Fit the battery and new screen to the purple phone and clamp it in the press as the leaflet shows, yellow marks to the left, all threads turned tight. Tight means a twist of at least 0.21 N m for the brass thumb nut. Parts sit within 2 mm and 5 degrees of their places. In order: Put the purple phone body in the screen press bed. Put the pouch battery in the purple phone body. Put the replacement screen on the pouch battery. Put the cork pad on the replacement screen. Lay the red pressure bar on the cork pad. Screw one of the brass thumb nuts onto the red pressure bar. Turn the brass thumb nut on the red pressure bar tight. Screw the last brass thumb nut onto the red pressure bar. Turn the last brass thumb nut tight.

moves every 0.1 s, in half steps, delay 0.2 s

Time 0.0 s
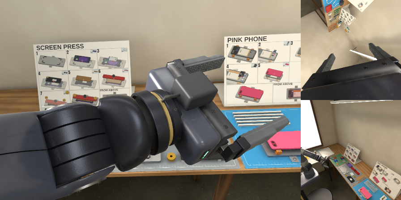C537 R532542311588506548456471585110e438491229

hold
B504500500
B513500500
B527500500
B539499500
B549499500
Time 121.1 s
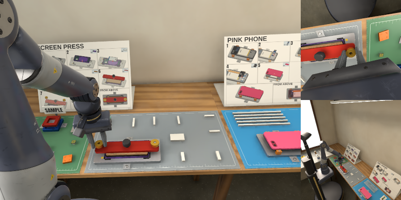C537 R450640374500600500400500491029e440517320

hold
R500500498500498500510
R500500498500486500507
R500500498500450500500
R500500498498412500500
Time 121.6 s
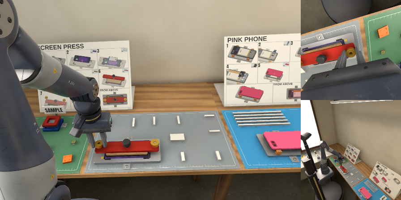C537 R450640374500600500400500495029e440517319

R500498500498394500500
R500498502500388502500
R500500500500388502500
R502500498500390500500
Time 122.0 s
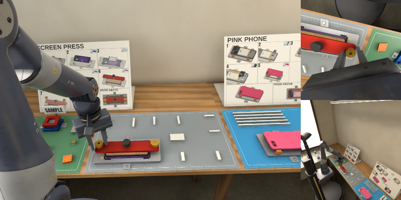C537 R449640373500600500418500443036e440517320

R500500500500392500500
R500500500498392502500
R500500500498390502500
R502498500500390500500
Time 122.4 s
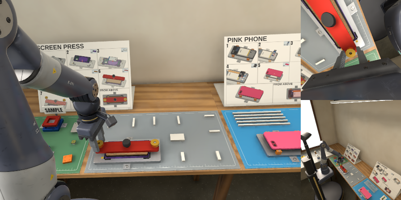C537 R449640373500600500478501403036e440517319

R500498500500392500500
R500500500500392500500
R500500500500390502500
R502500498498390502500
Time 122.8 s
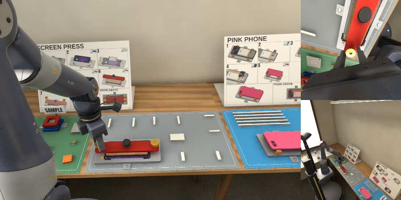C537 R449640373500600500564500424036e440517319

R502500500498390500500
R500500500500390500500
R500498500500390500500
R500498500500390500500
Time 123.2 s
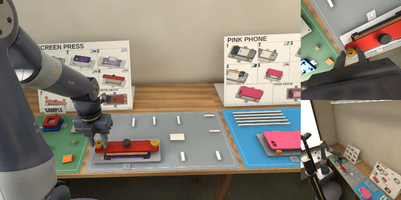C537 R450640373500600500600500496036e440517320

R500500500500390500500
R500500500500390502500
R500500500498390502500
R502500500500390500500
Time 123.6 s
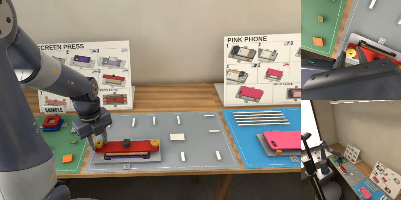C537 R449640373500600500570500571036e440517319

R500500500500390500500
R500498498500390500500
R500498500500390500500
R502500500500390500497
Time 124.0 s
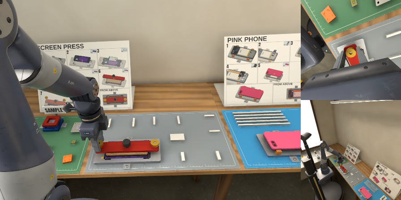C537 R450640373500600500506500600036e440517319

R502500500500390500500
R500500500498396502493
R500500500498432502500
R500500500500478500493
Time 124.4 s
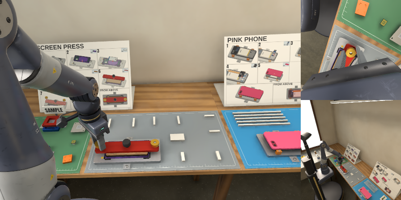C537 R450640373500600500423500564033e440517319

R500500500502538500500
R500500500502586500500
R500500500500608500500
R500500500500612500500
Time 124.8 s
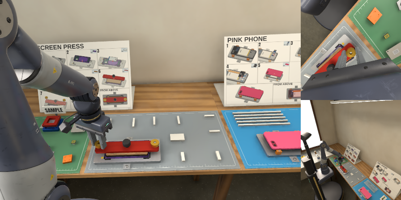C537 R450640373500600500413500550029e440517319

R500500500500614498500
R500500500500610498500
R500500500500612500500
R500500498500610500500
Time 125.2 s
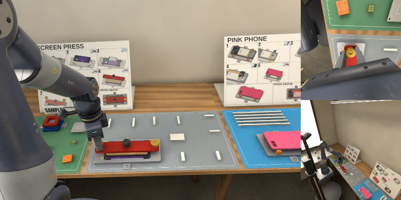C537 R449640373500600500478500597029e440517319

R500500498500610500500
R500500498500612500500
R500500498500614500500
R500500498500610498500
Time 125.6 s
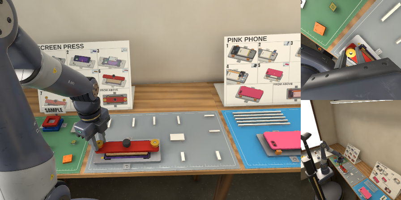C537 R449640374500600500557500582029e440517319

R500500498500612498500
R500500498500610500500
R500500498502612500500
R500500498502612498500
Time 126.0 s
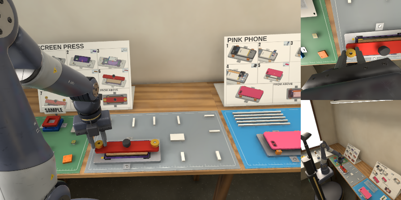C537 R450640374500600500599500512029e440517320

R500500498500612500500
R500500498500610500500
R500500498500614500500
R500500498500612500500
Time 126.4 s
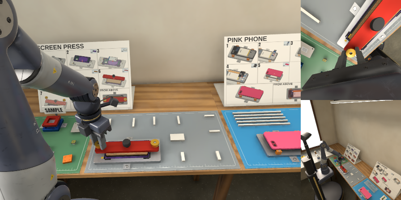C537 R450640374500600501576500435029e440517319

R500500498500612500500
R498500498500612500500
R498500498500612500500
R498500498500610500500
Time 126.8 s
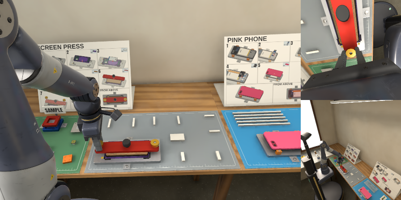C537 R450640373500600500512500401029e440517319

R500500500500612500500
R500500500502612500500
R500500500502610498500
R500500500500602498500
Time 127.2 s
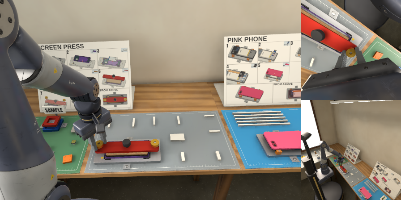C537 R450640373500600500427500432029e440517320

R500500500500566500500
R500500500500524500500
hold
hold
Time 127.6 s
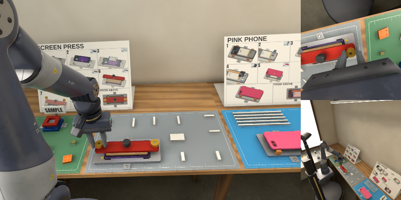C537 R450640373500600500400500494029e440517319

R500500500500496500510
R500500500500486500507
R500500500500450500500
R500498500500412500500
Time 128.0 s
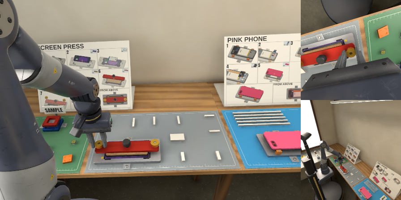C537 R450640373500600500400500495033e440517320

R500498498500392500500
R500500498500390502500
R500500500500390502500
R502500500500390500500
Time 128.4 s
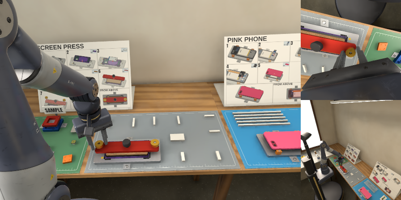C537 R449640373500600500418500443036e440517319

R500500500500390500500
R500500500498388500500
R500500500498388500500
R502500500500390500500
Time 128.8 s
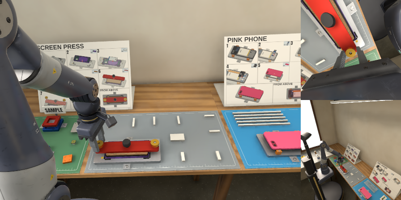C537 R449640373500600501487501401036e440517319

R502500500500390502500
R500498500498390502500
R500498500498388500500
R500500500500390500500
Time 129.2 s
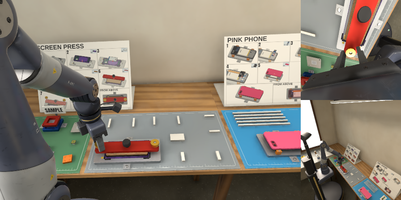C537 R450640373500600500564500423036e440517319

R500500500500390500500
R500500500500392500500
R500500500500390502500
R502500498498390502500
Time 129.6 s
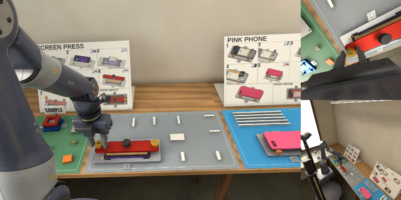C537 R449640373500600500600500496036e440517319

R502500498498388500500
R500500500500392500500
R500500500500392500500
R500498500500390500500
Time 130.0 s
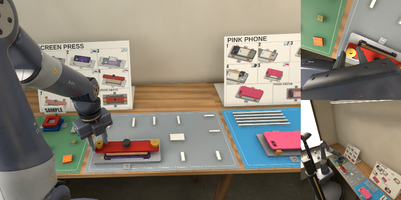C537 R450640373500600500570500571036e440517320

R500498500500388502500
R500500500500390502500
R502500500500390500500
R500500500500390500497
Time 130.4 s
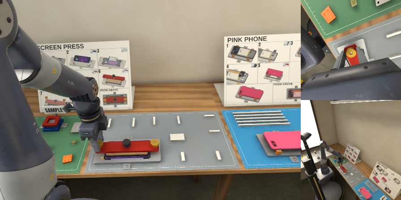C537 R449640373500600500506500600036e440517319

R500500500500388500500
R500500500500396500493
R502500498500434500500
R500500502500480500493
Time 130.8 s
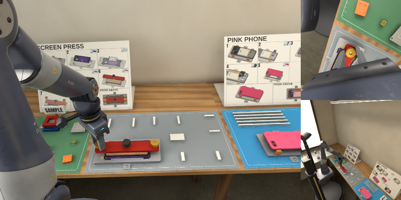C537 R449640373500600500423500564033e440517319

R500500500500538500500
R500500500500586500500
R500500500500608500500
R500500500500612500500
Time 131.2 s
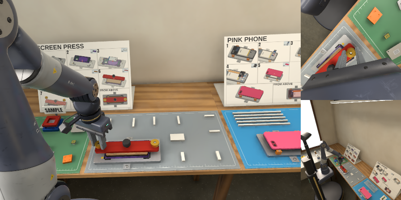C537 R449640373500600500414500550028e440517319

R500500500500612500500
R500500500500612500500
R502500500500612498500
R502500500500610498500
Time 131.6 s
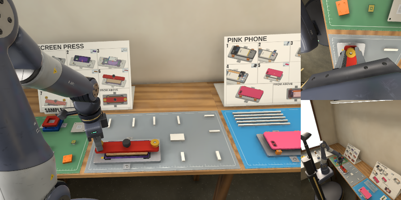C537 R449640373500600500478500598028e440517320

R502500498502610498500
R500500498502612500500
R500498498500612500500
R500498498500612500500
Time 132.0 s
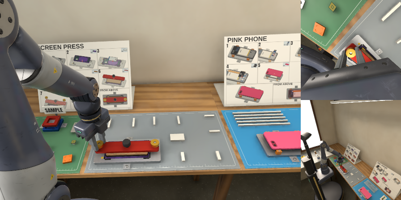C537 R449640374500600500558500582028e440517320

R500500500500612500500
R500500500500612500504
R500500500500612500500
R500500500500612500500
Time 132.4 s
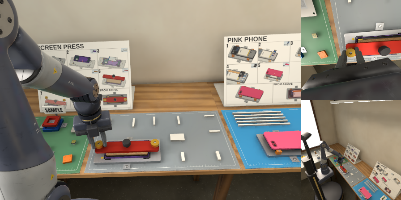C537 R450640373500600500599500512027e440517320

R500500500500614498500
R500500500500612498500
R500500500500610500500
R500500500502610500500
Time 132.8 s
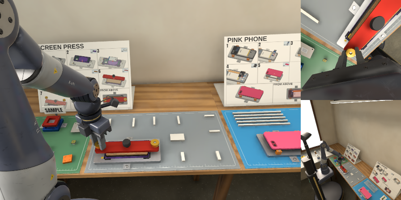C537 R450640373500600500575500433027e440517320

R500500498502610498500
R500500498500612498500
R500500498500612500500
R500500498500612500500
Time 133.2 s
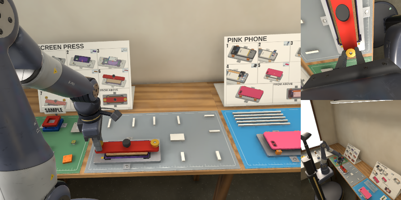C537 R450640373500600500512500401027e440517320

R500500498500612500500
R500500498500610500500
R500500498500612498500
R500500498500604498500
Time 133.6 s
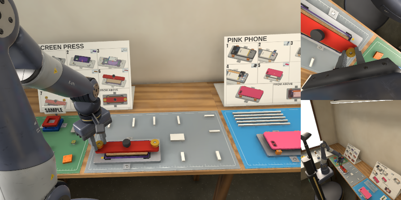C537 R450640374500600500427500432027e440517320

R500498498500564500500
R500498498500522500500
hold
hold
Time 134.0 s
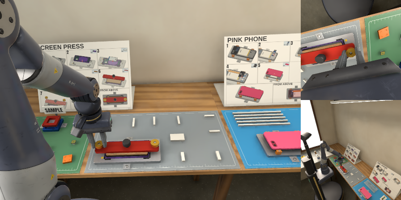C537 R450640374500600500400500494027e440517320

R500500498500496500510
R500500498500486500509
R500500498500448500500
R500498500500410500500
